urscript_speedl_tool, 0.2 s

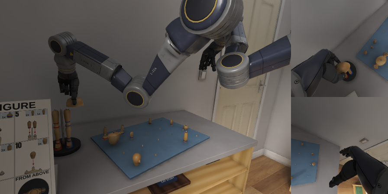R 323 26 835, 0 100 0, -19 0 98, 96, tips 15 -12 123, 21 106 124, 4 106 125, -13 107 122, -28 104 102. L -289 175 639, 7 99 -12, 36 -14 -92, 20, tips 15 -22 124, 15 -70 126, 7 -44 67, -10 -41 59, -22 -41 54. Base. Camera 394, 1 22 97, 100 -4 0

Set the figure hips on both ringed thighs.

speedl(in_tool([0.000, 0.000, 0.000, 0.00, 0.00, 0.00]), a=5) # right
rq_move(0) # right
set_thumb([0.000, 0.000, 0.000]) # right
set_index([0.000, 0.000, 0.000]) # right
set_middle([0.000, 0.000, 0.000]) # right
set_ring([0.000, 0.000, 0.000]) # right
set_little([0.000, 0.000, 0.000]) # right
speedl(in_tool([-0.131, -0.055, -0.052, -0.01, 0.03, -0.37]), a=5) # left
rq_move(242) # left
set_thumb([0.000, 0.000, 0.000]) # left
set_index([0.000, 0.000, 0.000]) # left
set_middle([0.000, 0.000, 0.000]) # left
set_ring([0.000, 0.000, 0.000]) # left
set_little([0.000, 0.000, 0.000]) # left
set_base([0.000, 0.000, 0.00])
